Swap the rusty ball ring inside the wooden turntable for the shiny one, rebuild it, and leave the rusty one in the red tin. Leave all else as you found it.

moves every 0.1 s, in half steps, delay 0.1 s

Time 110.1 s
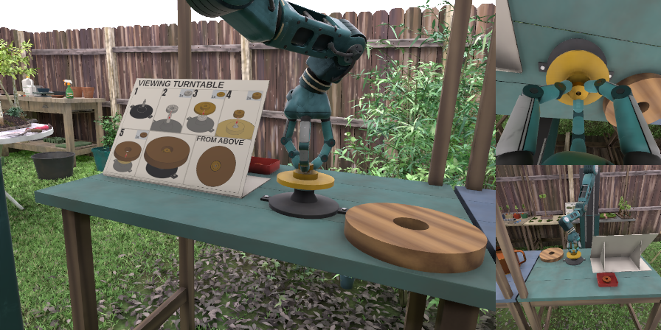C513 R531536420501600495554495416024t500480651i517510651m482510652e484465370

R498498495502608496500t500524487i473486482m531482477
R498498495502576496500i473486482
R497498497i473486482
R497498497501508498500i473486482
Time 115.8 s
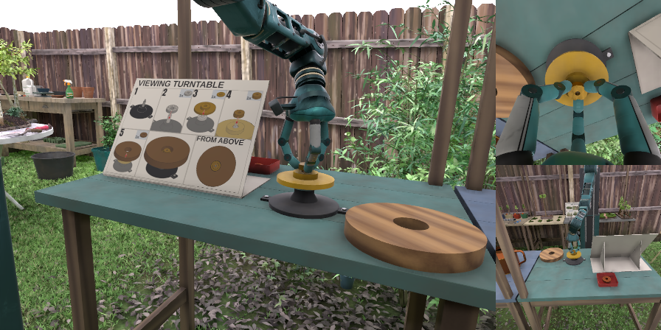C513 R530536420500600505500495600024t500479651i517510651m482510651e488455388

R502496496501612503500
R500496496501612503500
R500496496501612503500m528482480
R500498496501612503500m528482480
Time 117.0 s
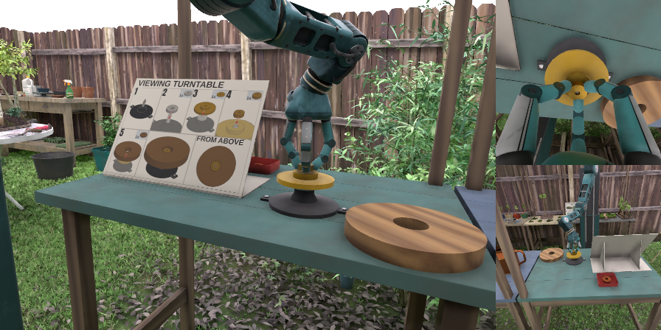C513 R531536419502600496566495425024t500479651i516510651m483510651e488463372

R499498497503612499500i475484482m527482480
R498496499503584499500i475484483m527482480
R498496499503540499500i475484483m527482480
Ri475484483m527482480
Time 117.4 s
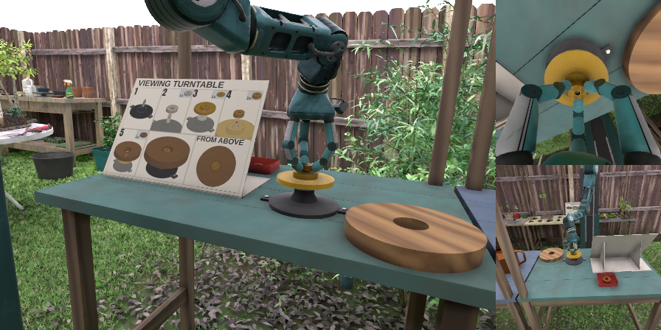C513 R531536419499600496495496400024t500479651i516509651m483510651e477469366

Ri476484483m527482480
Rt500523488i477485484m526482481
Rt500511495i488492494m513491493
R498496499501498498500t500499500i499500500m500500501
R498496499501492498500i501500500m499500500
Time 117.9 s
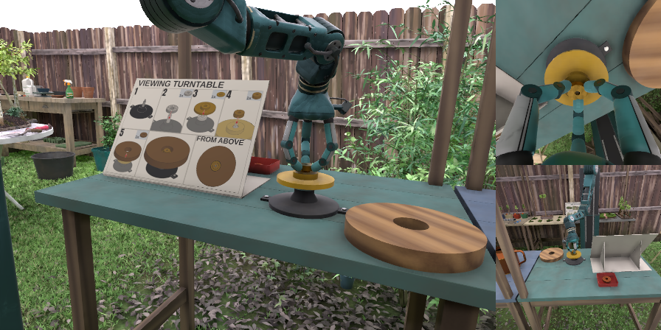C513 R531536419499600496493496400025t500478651i517510651m482510652e477469366

R497498501501488498500t500499500i501501500m499501500
R499498502502476501500t500499499i501501499m498501499
R499498502500458500500t500498499i502501499m497502499
R502500501500430500500t500494500i506503500m494503500
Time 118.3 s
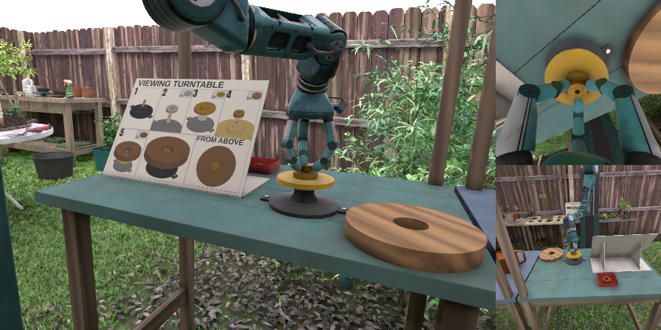C513 R531536419500600496512496401031t500475651i520511651m480512651e479468367

R500500500500402500500t500493501i507504501m494503501
R502500501502388501500t500495501
R502500501502384501500t500499501i503502501
R500498500500382500500
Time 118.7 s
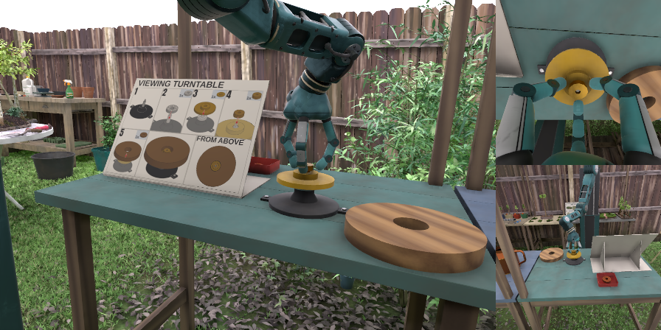C513 R531536419503600498578496437044t500469652i526515652m475515652e489462373

R499498502500382500500
R499498502500382500500
R499498502500382500500
R500498500500380500500
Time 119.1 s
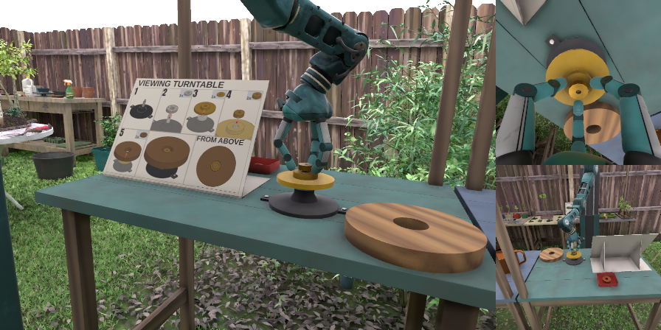C513 R531536419504600502598495519043t500470652i526515652m475515652e498451384

R500498500498382499500
R500500500498382499500
R500500500500380500500
R500500500501380498500
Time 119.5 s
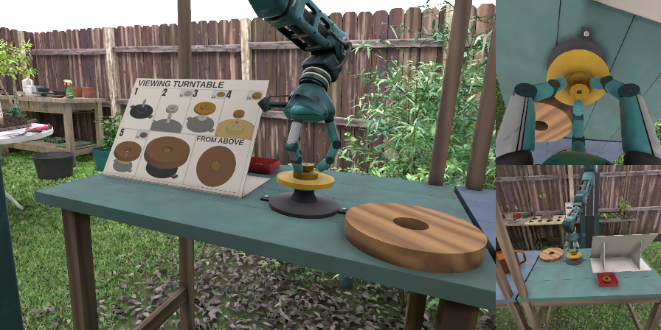C513 R531536419502600504557496582043t500470652i526515652m475515652e498447391

R499500502501382498500
R497500501501382498500
R500500500501382498500
R500502500501380498500
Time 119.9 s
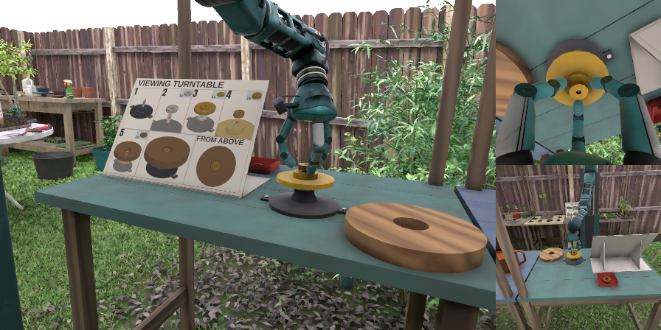C513 R531536419497600505474495597043t500470652i526515652m475515652e487456388

R500502500502380496500
R500500500502382496500
R498500499501382498500
R500500500503384499500
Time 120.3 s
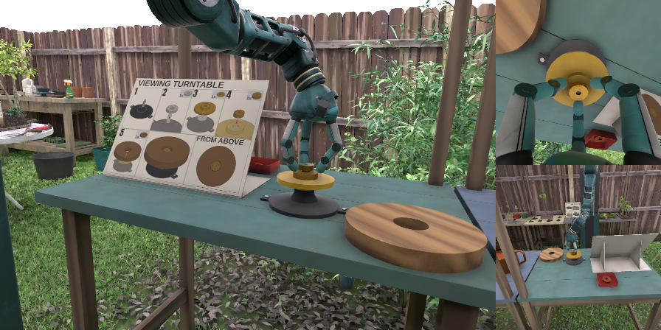C513 R531536419495600502409495542043t500470652i526515652m475515652e476466377

R500502500503384499500
R500500500503410499500
R502500501503456499500
hold
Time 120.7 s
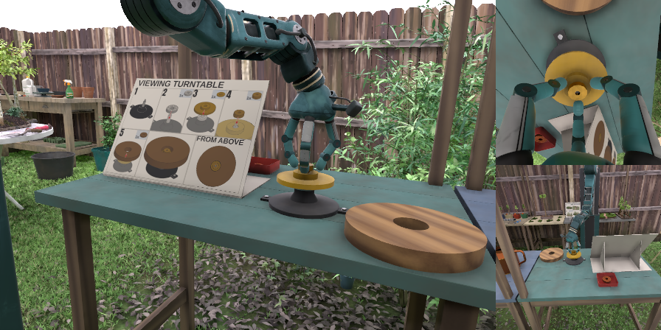C513 R531536419496600499404495472043t500470652i526515652m475515652e471471368

hold
hold
R498500499500502500500t500505500i496497500m504498500
R498500499500504500500t500511500i491495500m509495500
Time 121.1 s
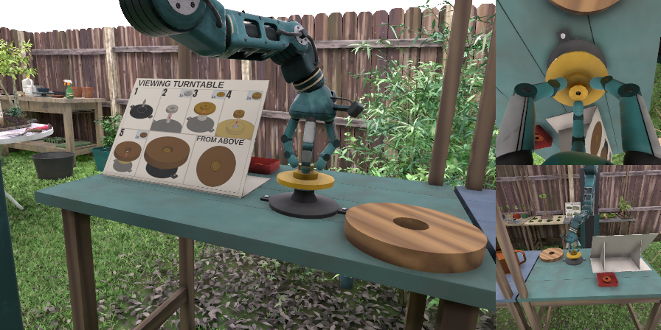C513 R531536419496600499404496471043t500470652i526515652m475515652e471471368

R497500501500510500500t500512500i490494500m510494500
R497500501500516500500t500511500i490494500m510494500
R498500499500532500500t500504497i495497497m505497497
R498500499499550502500t500514492i484491490m517490489
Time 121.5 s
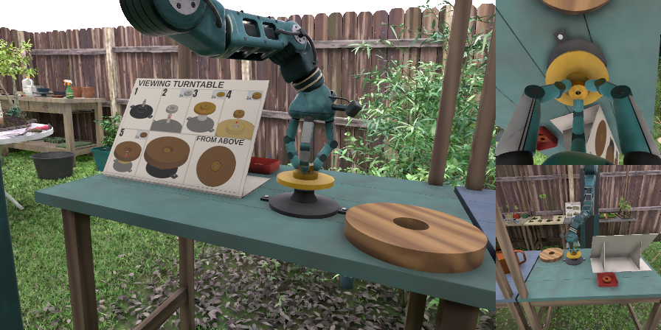C513 R531536419496600500401496485026t500478654i518510653m481511654e471471369

R498502499499576502500t500523486i474485480m528484479
R498500499499598502500t500525486i472484480m530483478
R498498499498608499500i474485481
R500498500498608499500i474485482
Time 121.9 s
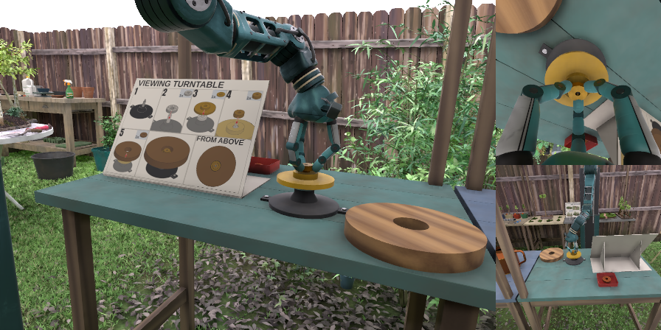C513 R531536419496600503412495548024t500480651i516509651m482511652e475467376

R500496500497608501500
R500496500499610502500
R500498500499610502500
R500496500500608500500
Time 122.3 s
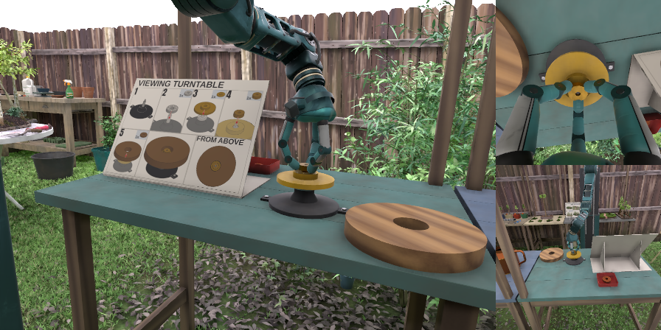C513 R530536419498600505464495593024t500480651i516510651m482511652e482461384

R500496500500608500500
R501496498499608502500
R501496498499608502500
R501496498499608502500
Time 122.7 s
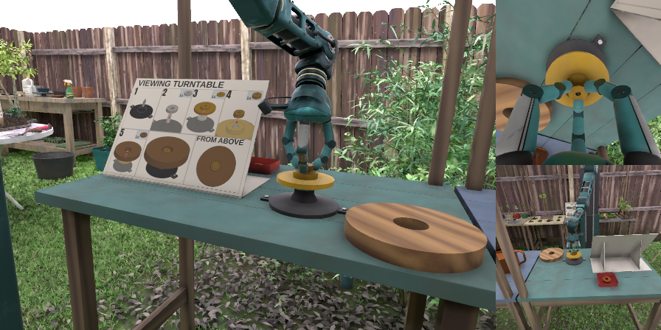C513 R530536420502600504541495591024t500480651i517510651m482511652e493451390

R501496498501610503500
R502496496502610501500
R502498496502610501500
R502498496502610501500
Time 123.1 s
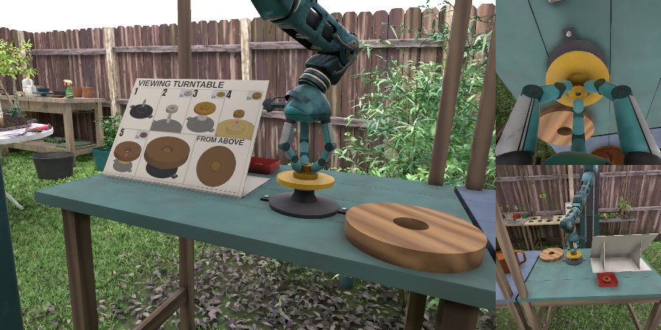C513 R530536420504600501597496524024t500480651i517510651m482510652e498450386

R500498496500610500500
R500498496500608500500
R500498496503610499500m529482478
R500496496503610499500m529482478
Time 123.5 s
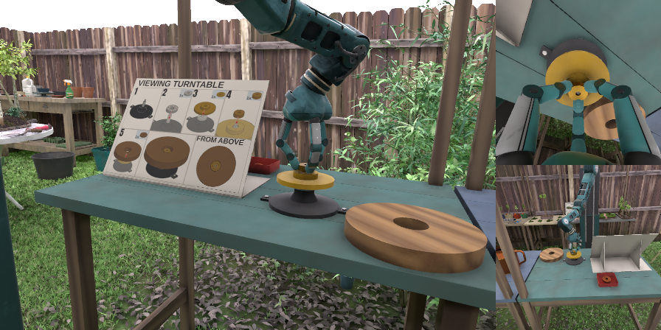C513 R531536420503600497590496457024t500480651i517510651m482510652e494457378

R498496495501610498500m529482478
R497498497501610498500m529482479
R497498497501612498500m529482479
R497496497503602499500m529482478
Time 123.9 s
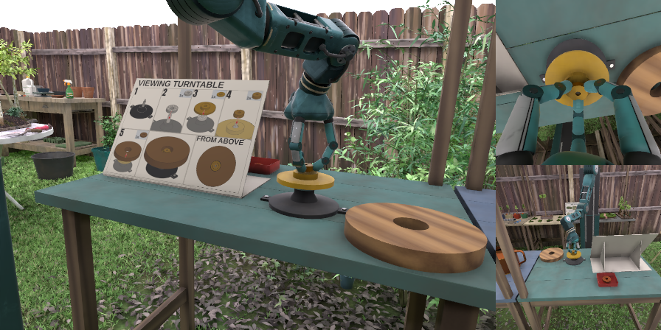C513 R531537420500600495532495405024t500480651i517510651m482510651e483466370

R497496497503566499500m529482478
Rm529482478
Rm529482478
Rm529481478
